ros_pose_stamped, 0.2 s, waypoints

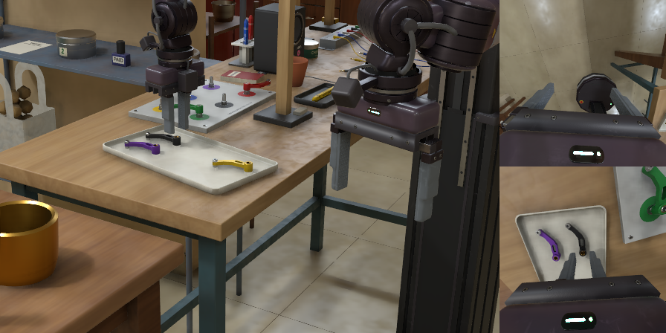R 235 -428 45, 0 0 -100, -100 -3 0, 26. L 472 217 182, 0 0 -100, 0 -100 0, 110. Base. Camera 1220 732 578, -66 -65 -38, -70 71 2
right_pose: {position: {x: 0.2353, y: -0.4282, z: 0.0446}, orientation: {x: -0.717, y: 0.697, z: 0.001, w: 0.001}}
right_gripper: {position: 0.0257}
left_pose: {position: {x: 0.4721, y: 0.2172, z: 0.1820}, orientation: {x: -1.000, y: 0.000, z: 0.001, w: 0.000}}
left_gripper: {position: 0.1100}
base: {forward: 0.0000, left: 0.0000, turn_left: 0.000}

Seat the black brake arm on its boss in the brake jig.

right_pose: {position: {x: 0.2353, y: -0.4285, z: 0.0388}, orientation: {x: -0.719, y: 0.695, z: 0.001, w: 0.001}}
left_pose: {position: {x: 0.4724, y: 0.2172, z: 0.1820}, orientation: {x: -1.000, y: 0.000, z: 0.000, w: 0.000}}
base: {forward: -0.0001, left: 0.0000, turn_left: 0.000}
